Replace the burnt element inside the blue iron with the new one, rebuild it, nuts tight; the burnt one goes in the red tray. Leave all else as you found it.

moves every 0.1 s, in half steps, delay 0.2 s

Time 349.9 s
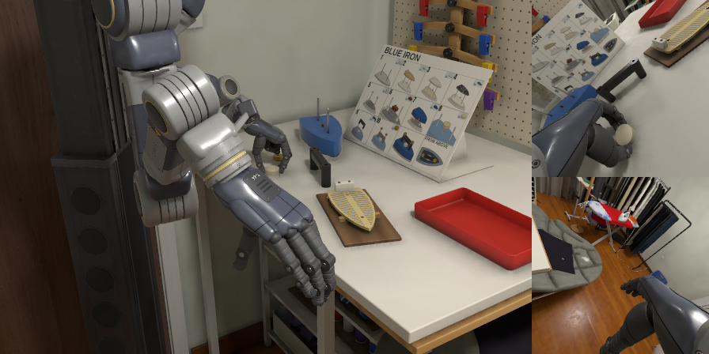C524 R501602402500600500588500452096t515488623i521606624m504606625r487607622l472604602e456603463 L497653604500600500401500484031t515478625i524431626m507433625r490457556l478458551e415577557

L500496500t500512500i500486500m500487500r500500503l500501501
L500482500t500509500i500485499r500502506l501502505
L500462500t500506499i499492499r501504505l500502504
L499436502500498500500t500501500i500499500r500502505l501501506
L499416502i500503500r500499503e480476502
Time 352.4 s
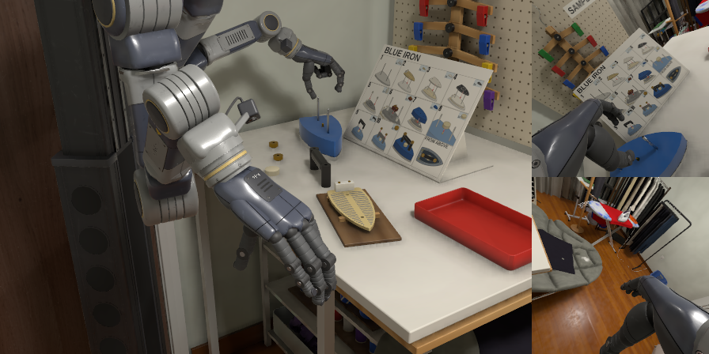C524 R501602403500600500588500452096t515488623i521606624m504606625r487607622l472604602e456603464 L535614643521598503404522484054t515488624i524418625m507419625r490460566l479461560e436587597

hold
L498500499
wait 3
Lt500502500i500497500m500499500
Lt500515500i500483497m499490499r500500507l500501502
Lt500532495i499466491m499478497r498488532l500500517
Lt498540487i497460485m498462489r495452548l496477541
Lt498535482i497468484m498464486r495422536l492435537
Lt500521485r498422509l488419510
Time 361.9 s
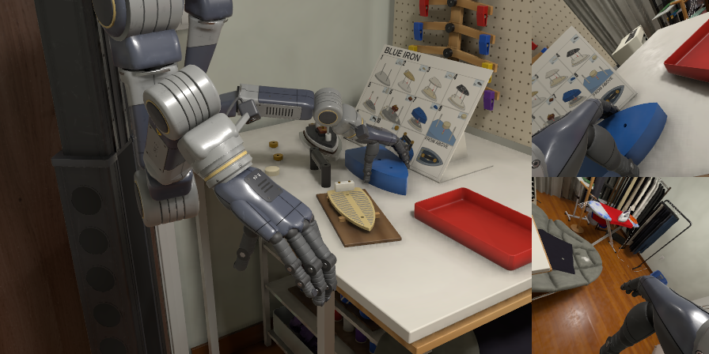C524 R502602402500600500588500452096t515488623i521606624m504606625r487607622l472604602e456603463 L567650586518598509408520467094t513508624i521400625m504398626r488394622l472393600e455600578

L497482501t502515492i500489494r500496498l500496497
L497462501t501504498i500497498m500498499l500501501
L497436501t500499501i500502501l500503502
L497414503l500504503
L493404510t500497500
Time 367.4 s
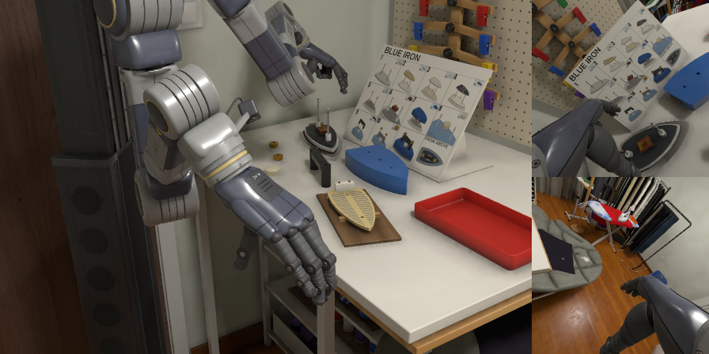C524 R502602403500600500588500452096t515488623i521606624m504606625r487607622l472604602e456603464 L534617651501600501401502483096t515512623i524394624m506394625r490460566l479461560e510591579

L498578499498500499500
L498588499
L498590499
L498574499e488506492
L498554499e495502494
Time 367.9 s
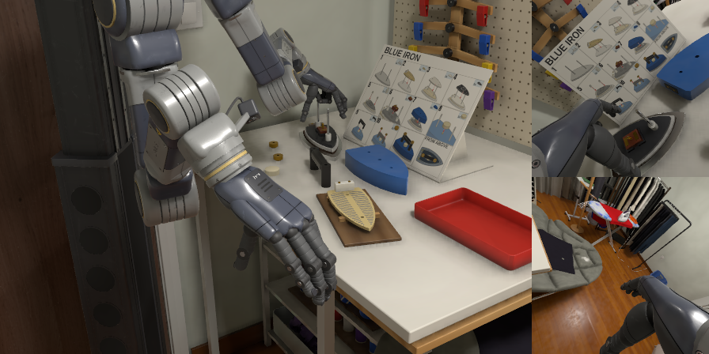C524 R502602403500600500588500452096t515488623i521606624m504606625r487607622l472604602e456603464 L534637651501600500401501483096t515510624i524396625m506396625r490460566l479461560e504594576

L498536499
L496522499
L496510501
hold
hold
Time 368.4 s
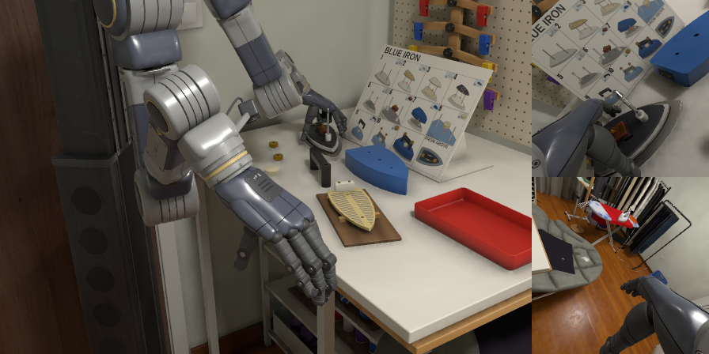C524 R502602403500600500588500452096t515488623i521606624m504606625r487607622l472604602e456603464 L534649651501600500401501483096t515510624i524396625m506396625r490460566l479461560e502595575

Lt500497500i500504500m500505500
Lt500496500i500505500m500506500
Lt500493500i500505500m500506500
Lt500493500i500505500m500506500
Lt500493500i500506500m500506500
Lt500493500m500506500
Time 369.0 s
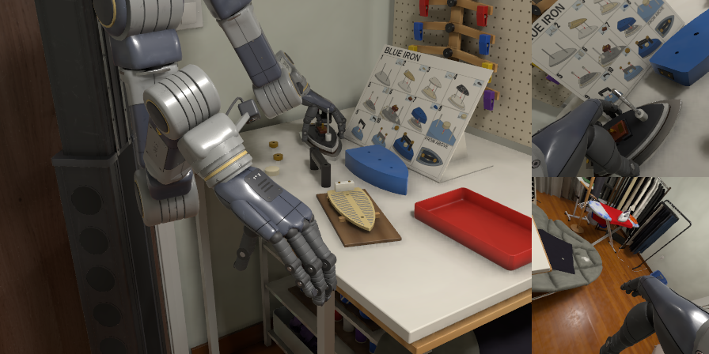C524 R502602403500600500588500452096t515488623i521606624m504606625r487607622l472604602e456603464 L533650651501600500401501483088t515505624i524402625m506402625r490460566l479461560e502595575

Lt500493500i500505500m501500500
Lt500489501i500504501m500505500
Lt501470499i499514501m500515500r500500497l500500498
Lt503452492i498524500m499525497l501500497
Lt503447488i498527499m499527496r500500497
Li498527498r500500497l501499497
Lm500527495r500500497
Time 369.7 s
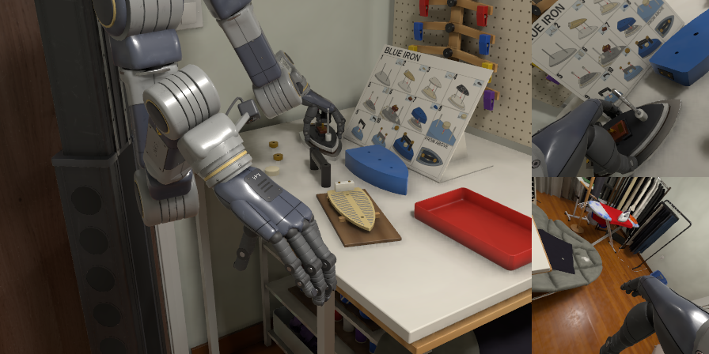C524 R502602403500600500588500452096t515488623i521606624m504606625r487607622l472604602e456603464 L533650651501600500401501483075t515497624i524408626m506406625r490460564l479461558e502595575

Ll500500498
Lr500500497l500500498
L499498502
L499490502
L498482499r500499498l500499498
L500468500
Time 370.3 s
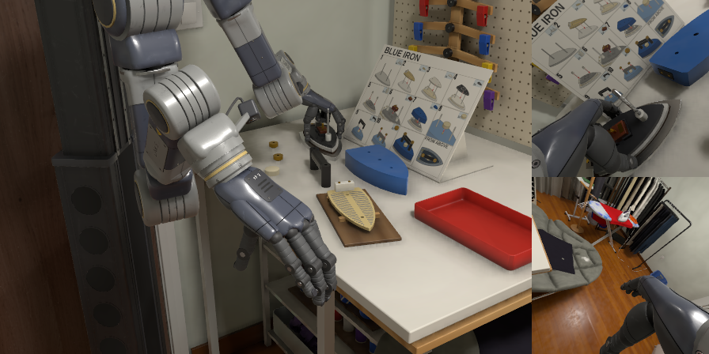C524 R502602403500600500588500452096t515488623i521606624m504606625r487607622l472604602e456603464 L533649651501600500401501483075t515497625i524408626m506406625r490460559l479460554e502595575

L498456499
L498444499r500499499l500499498
L499442497500500500500
L499444497
L498446499t504448487m499527496r500499499
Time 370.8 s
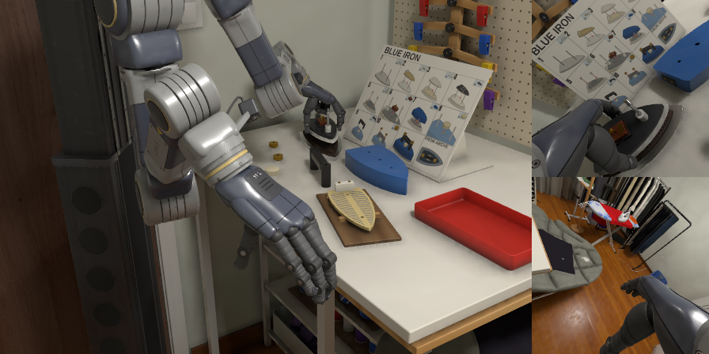C524 R502602403500600500588500452096t515488623i521606624m504606625r487607622l472604602e456603464 L533642651501600500401501483075t515497625i524408626m506406625r490459557l478459552e503595575

L498446499
L499448497e519490506
L499446497e520488508
L499448497e518488510
L498456499
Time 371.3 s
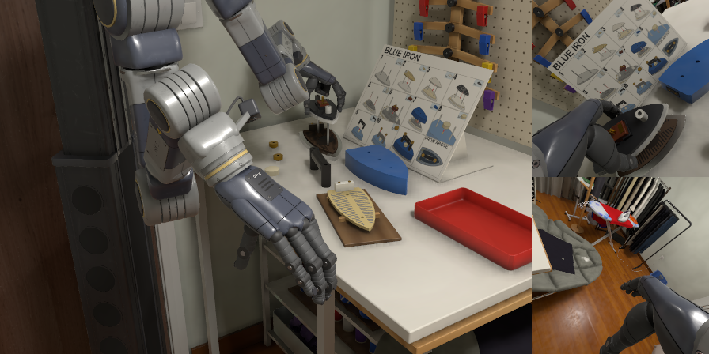C524 R502602403500600500588500452096t515488623i521606624m504606625r487607622l472604602e456603464 L533628651501600500401501483075t516497625i524408626m506406625r490458556l478458551e506593577

L498466499
L496480499
hold
L496494499
hold
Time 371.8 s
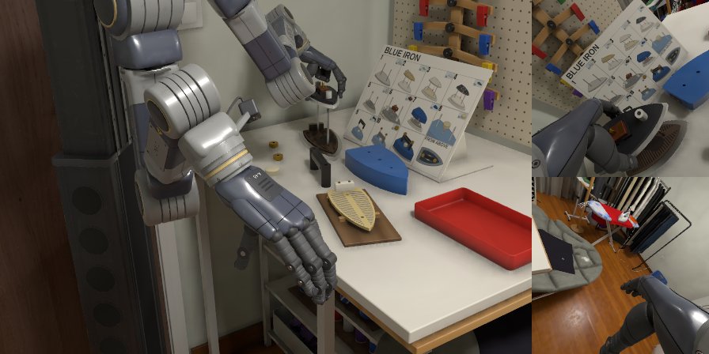C524 R502602403500600500588500452096t515488623i521606624m504606625r487607622l472604602e456603464 L534619651501600500401501483075t516497625i523408626m505406625r490458556l478458551e509591579

hold
hold
L497492497
L497492495
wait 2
Lt502448487r499499500
hold
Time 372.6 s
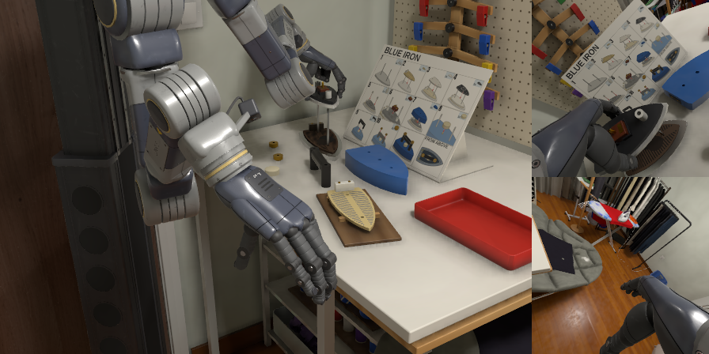C524 R502602403500600500588500452096t515488623i521606624m504606625r487607622l472604602e456603464 L534619651501600500401501483075t516497625i523408626m505406625r490458556l478458551e509591579

L493492496
L481492492
L469492486
L455492482502502501500
L444494476
L437494474
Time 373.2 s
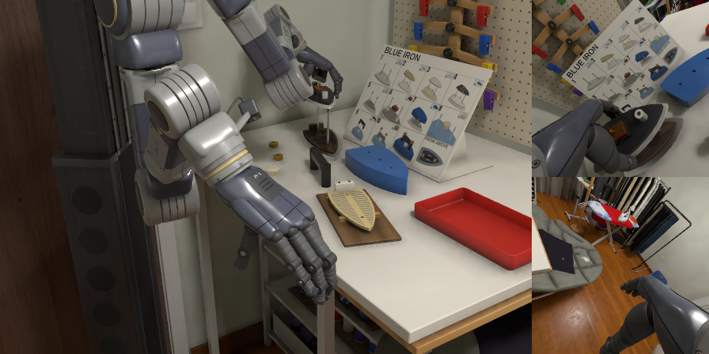C524 R502602403500600500588500452096t515488623i521606624m504606625r487607622l472604602e456603464 L530619650501600500401501483075t515497625i523408626m505406625r490457556l478458550e507592578

L437492472500502500500
L437492472e478512489
L437498474500502500500e476512488
L439508475500502500500e469514484
L444522476502502501500e463516478
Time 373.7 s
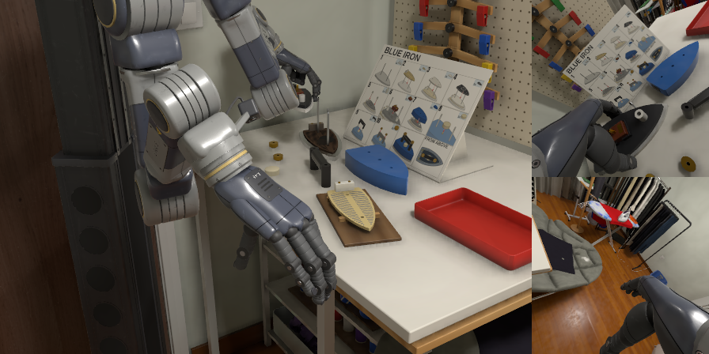C524 R502602403500600500588500452096t515488623i521606624m504606625r487607622l472604602e456603464 L514619643501600501401501485075t515497625i523408626m505406625r490457556l478458550e500596574

L454536479e458516472
L467548486500502500500
L480556492500504500500
L487558494
L493560496502502501500e453506475
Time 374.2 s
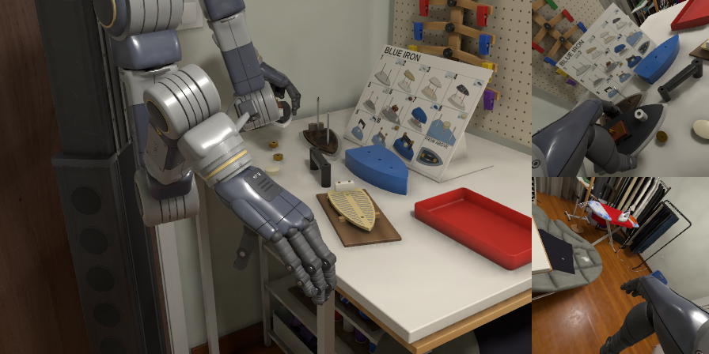C524 R502602403500600500588500452096t515488623i521606624m504606625r487607622l472604602e456603463 L501628638501600502401501487075t515497625i523408626m505406625r490457556l478458550e488601568

L496556499e460504481
L498548499e480502490
L498536499e504500495
L499524497e517498499
L498514499e515498500
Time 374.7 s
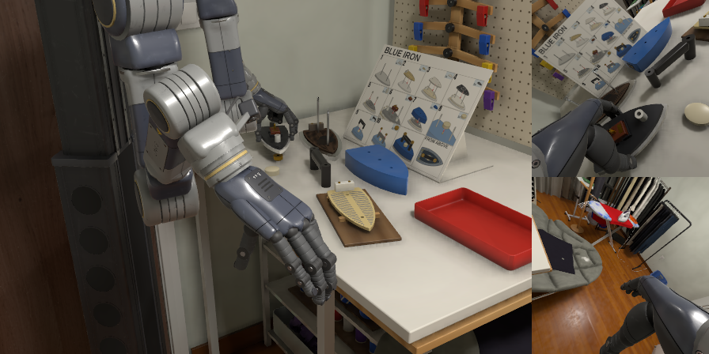C524 R502602403500600500588500452096t515488623i521606624m504606625r487607622l472604602e456603464 L499645637500600502401500488075t515497625i523408626m505406625r490457556l478458550e478602562

L499510497500502500500e506498500
L496506499
hold
hold
L498500499
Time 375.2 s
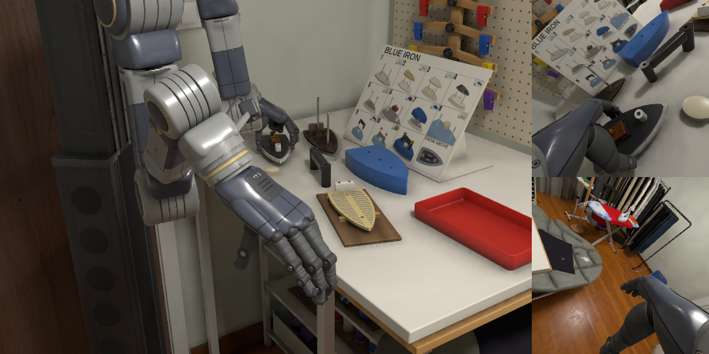C524 R502602403500600500588500452096t515488623i521606624m504606625r487607622l472604602e456603464 L500650637500600502401501489075t515497625i523408625m505406625r490457556l478458550e481602562

hold
hold
L498504499t502472498i499514500m500514499
Lt500501500i500501500m500501500
Lt500501500i500498500m500499500
L497502501t500502500i500497500m500497500
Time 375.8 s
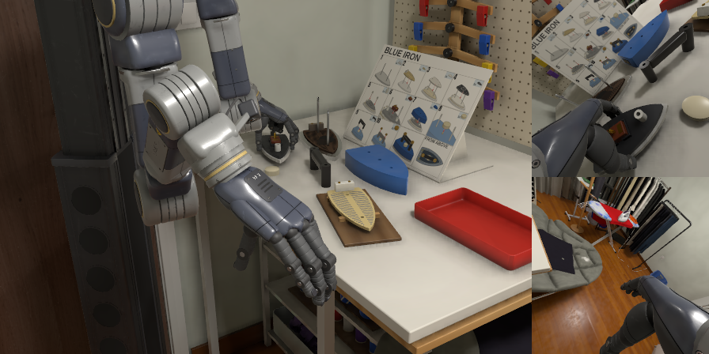C524 R502602403500600500588500452096t515488623i521606624m504606625r487607622l472604602e456603464 L500651637500600502401501489075t514497624i523408625m505406625r490457556l478458550e481602562

Lt500502499i500496500m500496500
Lt500508499i500493500m500492500r500501502l500501501
Lt501515498i500490499m500491500r500500504l501502505
L498496499t501511499m501493500r500501505l500501504
L498482499t501504500r500501503l501502504
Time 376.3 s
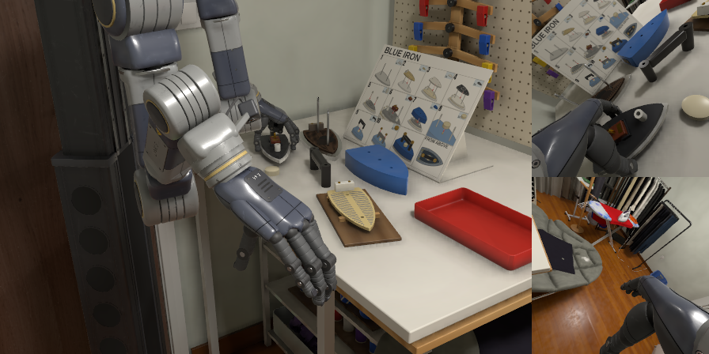C524 R502602403500600500588500452096t515488623i521606624m504606625r487607622l472604602e456603464 L499651637500600502401500489085t514502624i523402625m505401625r490457556l478458551e480602562

L498462499t500498501i500501501m501500500r501503504l501501504
L500438500t500497501m500502500r500502504l501501504
L502416501l500500504
L510404503r500500502l500500502
L520404508r500500502e569484542
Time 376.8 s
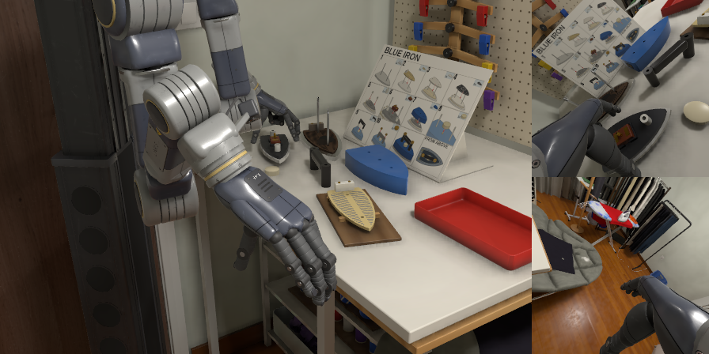C524 R502602403500600500588500452096t515488623i521606624m504606625r487607622l472604602e456603464 L500643637500600502401500489096t515511623i523396625m506395625r490460563l479461557e481602563

L540414519500498500500e576478547
L561432527498496499500
L580460533498496499500
L589484538498494499500
L589496536498494499500
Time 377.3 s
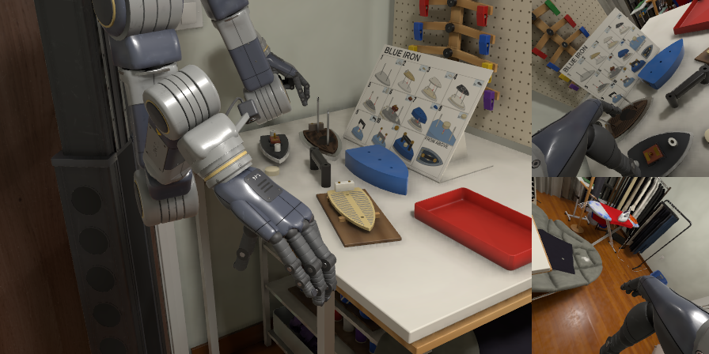C524 R502602403500600500588500452096t515488623i521606624m504606625r487607622l472604602e456603464 L509619641500600502401501488096t515510624i523398626m506396625r490460566l478461559e498597574

L580498531498496499500
L560500523
L537500516500498500500e521486507
L515498507e515492500
L502498501
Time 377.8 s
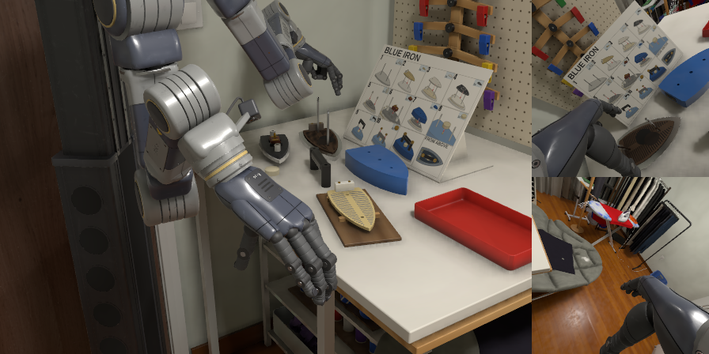C524 R502602403500600500588500452096t515488623i521606624m504606625r487607622l472604602e456603464 L531617650500600500401500484096t515510624i523398626m506396625r490460566l478461559e508591579

hold
hold
L498516499t500499500i500499500
L498536499t500487503i500504501m500507501r500500499l501500499
L498560499t500496501i500501500m500503500r500499500l501500500
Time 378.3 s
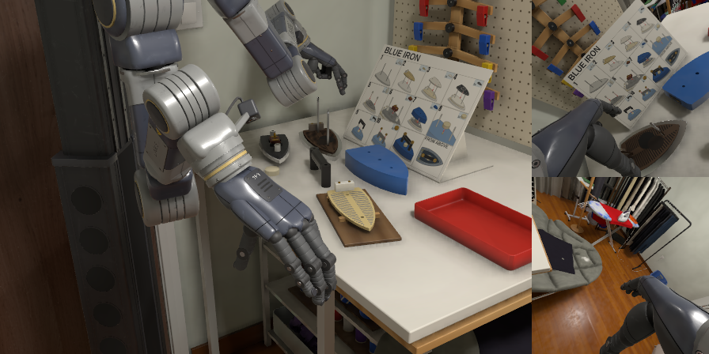C524 R501602403500600500588500452096t515488623i521606624m504606625r487607622l472604602e456603464 L533617651500600500401500483096t515510624i523398626m506396625r490460566l478461559e510590579

L498578499501500498500t500486502i500504501m500506500r500500499l500500499
L498590499t501472501i500512502m500513500r500500497l500499498
L498590499t500499500i500501500m500502500r500501500l500500501e481512488
L498574499t500512498i500497499m500497500r500500501l500500501e490506493
L498556499
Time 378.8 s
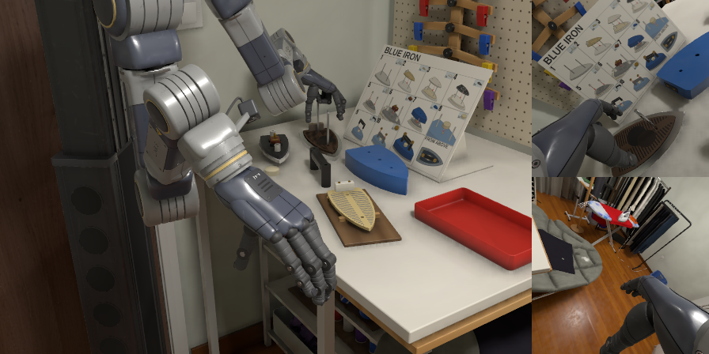C524 R502602403500600500588500452096t515488623i521606624m504606625r487607622l472604602e456603463 L534638651500600500401500483066t516488627i523407627m506407626r490460564l479461558e504594576

L498536499
L498522499
L498510499
hold
hold
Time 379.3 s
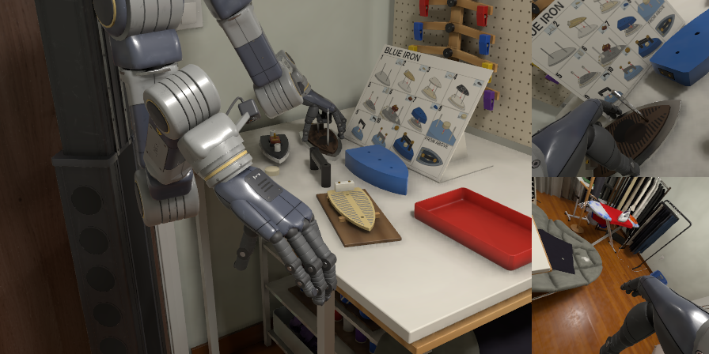C524 R502602403500600500588500452096t515488623i521606624m504606625r487607622l472604602e456603463 L534650651500600500401500483090t515506625i523401626m506401626r490460566l478461559e502595575

Lt500496500i500502500m500503500
Li500503500m500504500
Lt500496500m500504500
Lt500496500i500503500m500504500
Lt499496500m500504500
Li500503500m500504500
Lt500501500m500499500
Li501502500
Li501502500
hold
